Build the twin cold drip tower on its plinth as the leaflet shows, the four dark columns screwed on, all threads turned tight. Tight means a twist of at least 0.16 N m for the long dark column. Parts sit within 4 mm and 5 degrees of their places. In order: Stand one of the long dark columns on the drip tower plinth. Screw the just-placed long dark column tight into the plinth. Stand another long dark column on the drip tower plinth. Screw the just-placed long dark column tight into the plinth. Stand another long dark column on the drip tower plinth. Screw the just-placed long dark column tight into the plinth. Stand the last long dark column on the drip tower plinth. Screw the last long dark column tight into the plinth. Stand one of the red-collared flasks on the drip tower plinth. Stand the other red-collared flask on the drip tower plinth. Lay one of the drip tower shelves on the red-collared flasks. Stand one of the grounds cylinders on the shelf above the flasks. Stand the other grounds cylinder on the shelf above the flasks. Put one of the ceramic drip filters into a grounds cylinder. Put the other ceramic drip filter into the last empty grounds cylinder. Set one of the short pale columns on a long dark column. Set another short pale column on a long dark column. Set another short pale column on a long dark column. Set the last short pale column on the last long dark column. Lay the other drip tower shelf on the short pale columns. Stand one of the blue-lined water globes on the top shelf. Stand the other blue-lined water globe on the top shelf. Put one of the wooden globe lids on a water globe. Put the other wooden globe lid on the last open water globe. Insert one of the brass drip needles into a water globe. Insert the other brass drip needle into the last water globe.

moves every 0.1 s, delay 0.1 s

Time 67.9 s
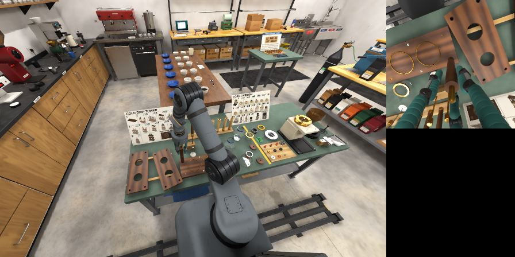C546 R479693380500600501434500425038e496567357

R500500500500448500500
R500500500500448500500
R500500500500448499500
R500500500500447499500
R500500500500448500500
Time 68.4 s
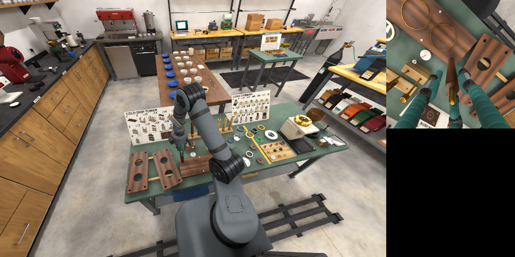C546 R479693380500600500518500402038e498568356

R500500500500448500500
R500500500500447500500
R500500500500447500500
R500500500500447500500
R500500500500448500500
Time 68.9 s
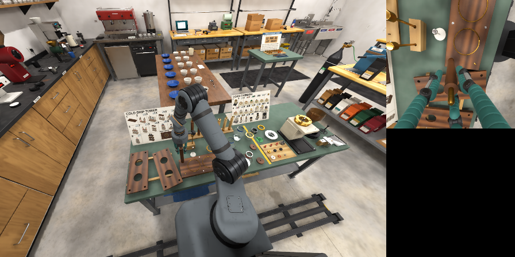C546 R479693380499600500596500472038e500569356

R500500500500452500500
R500500500500470500500
hold
hold
hold
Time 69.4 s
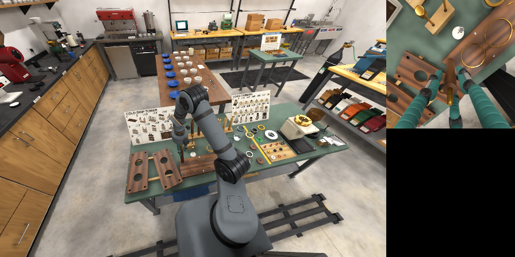C546 R479693380500600499598501518038e501570356

R500500500500505500477
R500500500500512500500
R500500500500529500500
R500500500500545500500
R500500502500551500500
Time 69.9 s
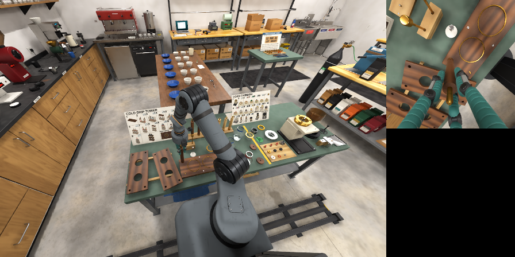C546 R479693380499600500597501476025e500569356

R501500502500552500500
R501500502500553500500
R501500502500554500500
R501500502500553500500
R501500502500553500500
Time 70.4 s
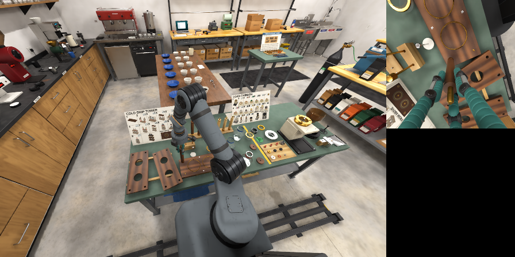C546 R479693380500600500533500406025e498568357

R501500502500553500500
R501500502500553500500
R502500502500553500500
R502500502500553500500
R502500502500553500500
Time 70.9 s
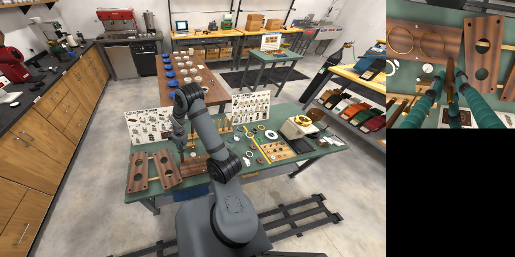C546 R479693380500600500438500421025e496568357

R502500502500553501500
R502500502500553500500
R502500502500553500500
R502500502501553500500
R502500502501553500500
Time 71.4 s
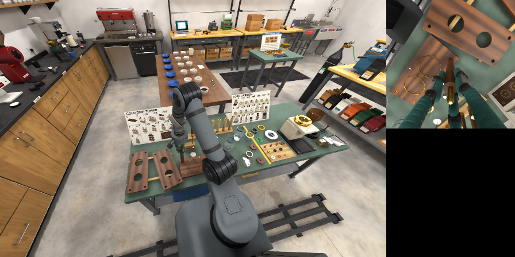C546 R479693380500600500400500500024e495567357

R502500502500553500500
R502500502500552500500
R502500501501553500500
R502500501501553500500
R502500501500553500500
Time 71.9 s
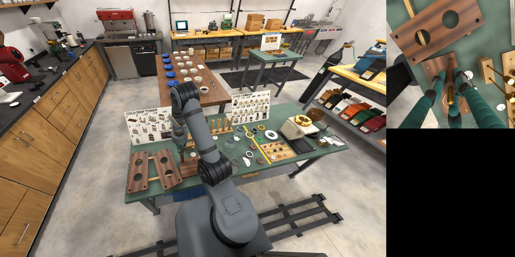C546 R479693380500600500455500589024e493567357

R502500501500553500500
R502500501500553500500
R502500501500553500500
R502500501500553500500
R502500501500549500500
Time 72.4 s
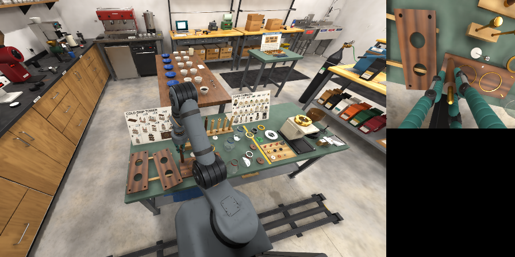C546 R479693380500600500551501586024e491567356

R502500501500531500500
hold
R502500501500502499500
hold
hold
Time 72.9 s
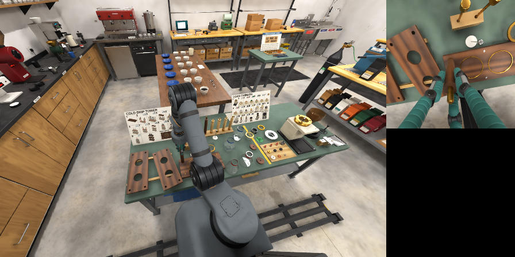C546 R479693380500600500573500569024e491567355

R502500501500495500513
R502500501500487500500
R502500501500471499500
R500500501500455499500
R499500500500448500500
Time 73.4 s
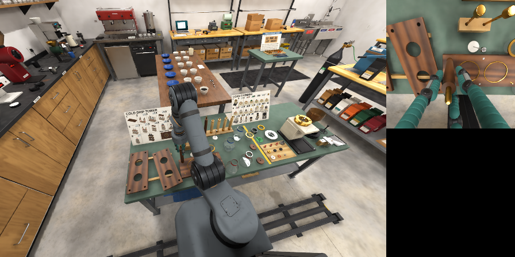C546 R479694380501600500539500592038e491567356

R500500500500447500500
R500500500500448500500
R500500500500448500500
R500500500500448500500
R500500500500448500500
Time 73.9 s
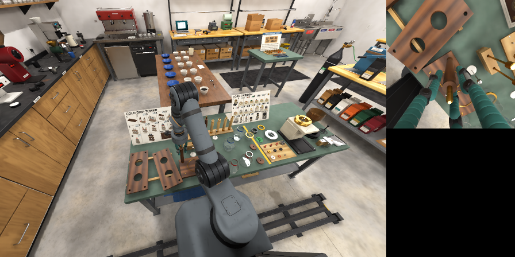C546 R479694380501600500451500587038e492567356

R500500500500448500500
R500500500500448500500
R500500500499448500500
R500500501499448500500
R500500501500448500500
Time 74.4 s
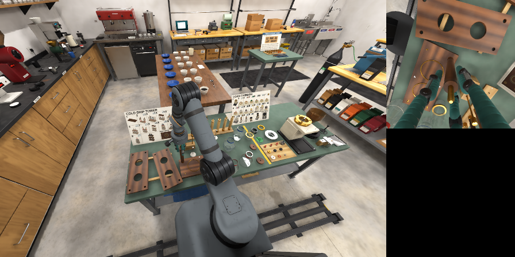C546 R479693380500600500400500496038e494567357

R500500500500447500500
R500500499500447500500
R500500500500448500500
R500500500500448500500
R500500500500448500500
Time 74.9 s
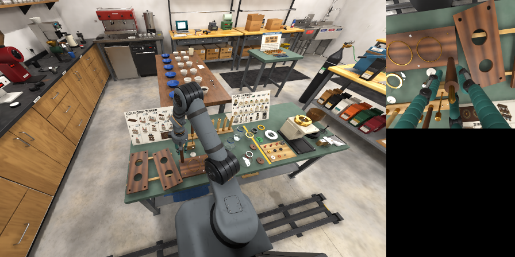C546 R479693380500600501450500413038e496567357

R500500500500448500500
R500500500500448499500
R500500500500448499500
R500500500500448500500
R500500501500448500500
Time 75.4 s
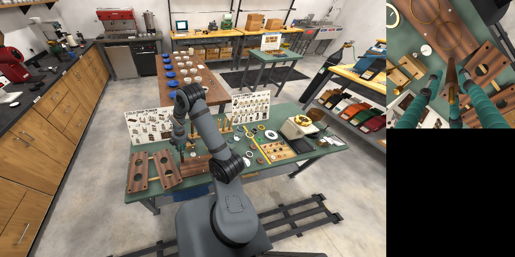C546 R479693380499600500545500411038e498568356

R500500500500448500500
R500500500500447500500
R500500500500448500500
R500500500500448499500
R500500500500451499500
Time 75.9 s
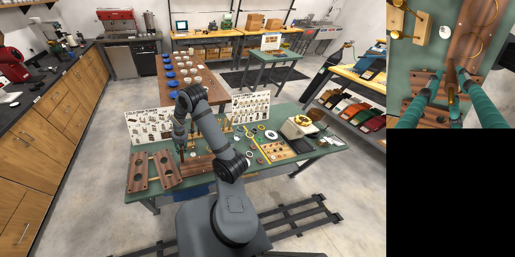C546 R479693380500600500600500490038e500569356

R500500500500470500500
R500501500500490500500
hold
R500500500
R500499500500501501477
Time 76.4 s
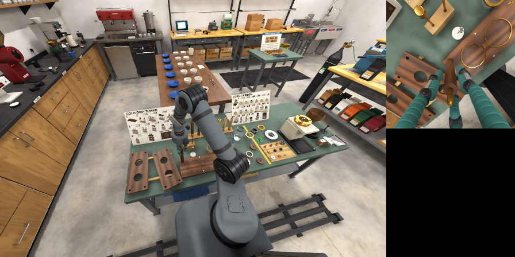C546 R479694380500600499598500518038e500570356

R500500500500505501500
R501500500500512500500
R500500500500529500500
R500500502500544500500
R501500502500551500500
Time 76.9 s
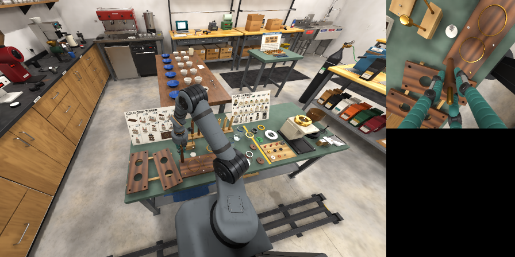C546 R479694380499600499597500477025e500569357

R501500502500553500500
R501500502500553500500
R501500502500554500500
R501500502500553500500
R501500502500553500500
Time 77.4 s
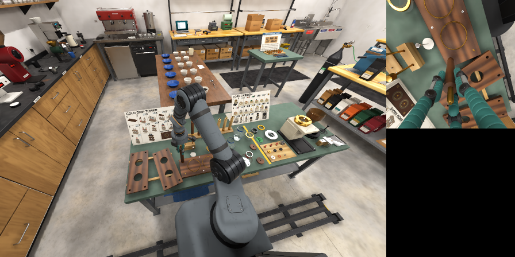C546 R479694380499600500533500406024e498569357

R501500502500553500500
R502500502500553500500
R502500502500553500500
R502500502500553500500
R502500502500554500500
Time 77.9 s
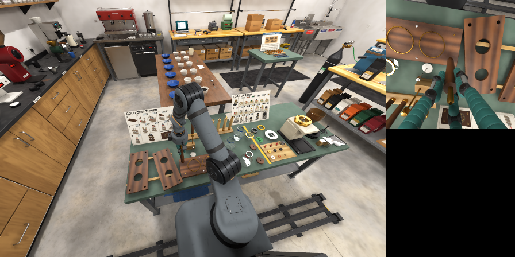C546 R479694380500600500439500421024e496568357

R502500502500553500500
R502500502501553500500
R502500502501554500500
R502500502500553500500
R502500502500553500500
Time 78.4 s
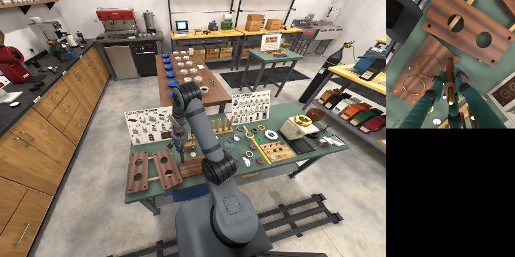C546 R479694380500600500400500509025e494567357

R502500501500553500500
R502500501501553499500
R502500501500553499500
R502500501500553500500
R502500501500553500500
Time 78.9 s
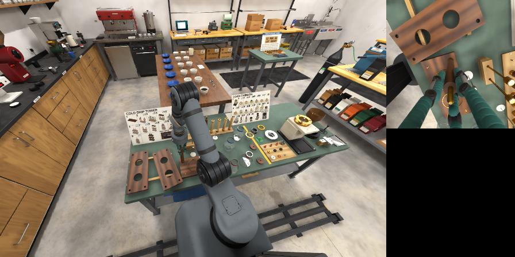C546 R479694380500600500454500589025e493567357

R501500501500553499500
R501500501500554499500
R502500501500553500500
R502500501500552500500
R501500501500549500500
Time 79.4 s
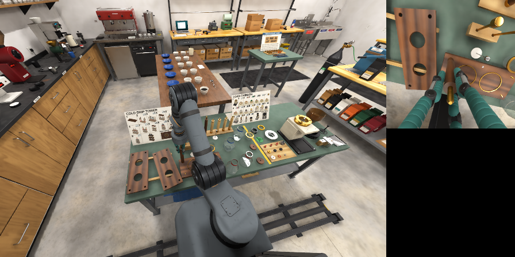C546 R479694380500600499550501587024e491567356

R501500501500530499500
R502500501500510499500
hold
hold
R502500501500495500513
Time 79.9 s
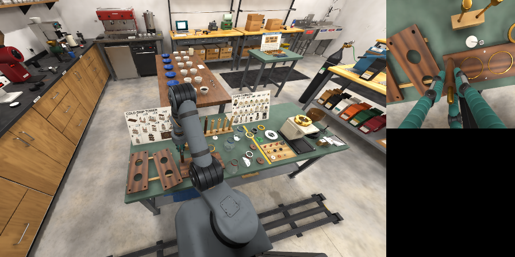C546 R479694380500600499571501570024e491567356

R502500501500488500500
R501500501500471499500
R500500500500455499500
R499500500500449500500
R500500500500448500500
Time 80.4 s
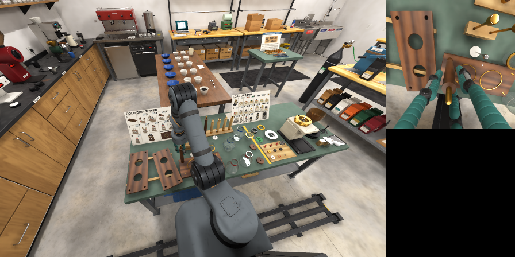C546 R479694380501600499518500598038e491567356

R500500500500448500500
R500500500500448500500
R500500500500448500500
R500500500500448500500
R500500500500448500500
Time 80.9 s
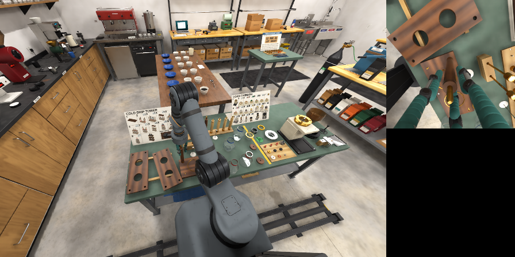C546 R479694380501600500434500575038e492567357

R500500500500449500500
R500500500499448500500
R500500500499448500500
R500500501500448500500
R500500501500448500500
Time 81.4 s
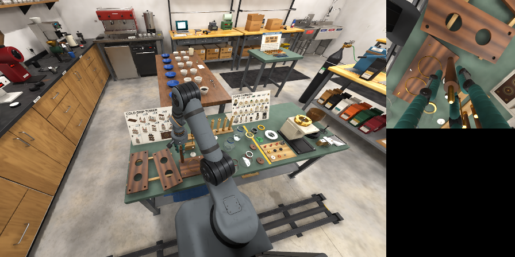C546 R479694380500600501401501486038e494567357

R500500500500448500500
R500500500500448500500
R500500500500448500500
R500500500499448500500
R500500500500448499500
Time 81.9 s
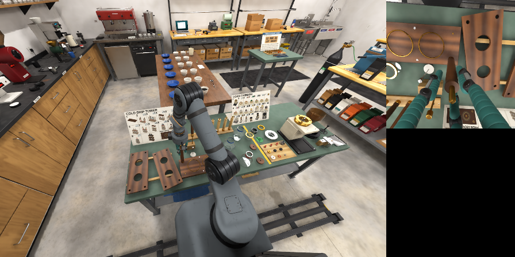C546 R479694380500600500467500406038e497568357

R500500500500448500500
R500500499500448500500
R500500500500447500500
R500500501500448500500
R500500500500448500500
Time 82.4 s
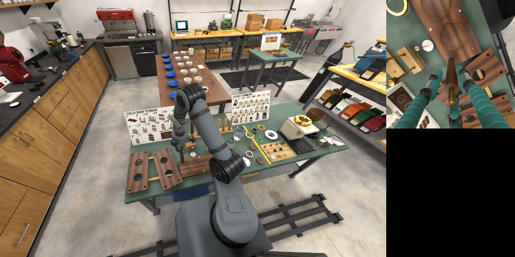C546 R479694380499600500561500421038e498569357

R500500500500448500500
R500500500500448499500
R500500500500448499500
R500500500500452500500
R500500500500471500500
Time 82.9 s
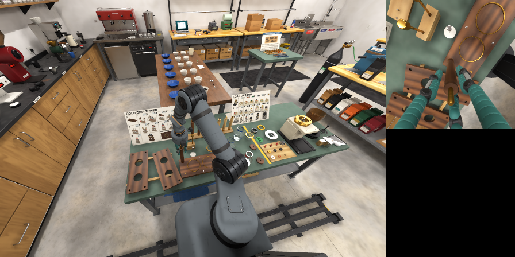C546 R479694380500600499600500506038e500570356

R500500500500489500500
hold
hold
R500500500500506500477
R500500500500513500500
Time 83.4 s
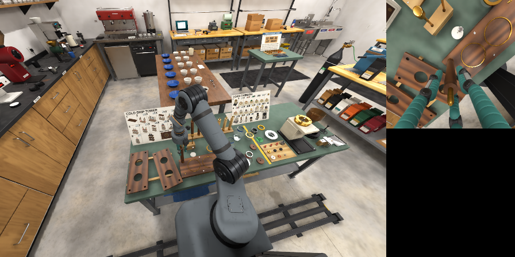C546 R479694380500600499599500512036e500570356

R500500500500528500500
R500500500500543500500
R500500502500551501500
R501500502500552500500
R501500502500552500500
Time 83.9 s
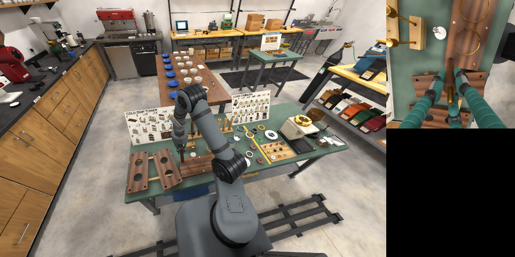C546 R479694380499600499585500448025e499569357

R501500502500552500500
R501500502500552500500
R501500502500552500500
R501500502500552500500
R502500502500551500500
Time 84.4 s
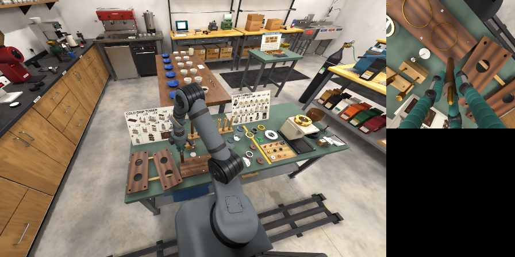C546 R479694380500600500495500400024e497568357

R502500502501552500500
R501500502501551500500
R501500502500542500500
R502500502500533500500
R502500502501530500500
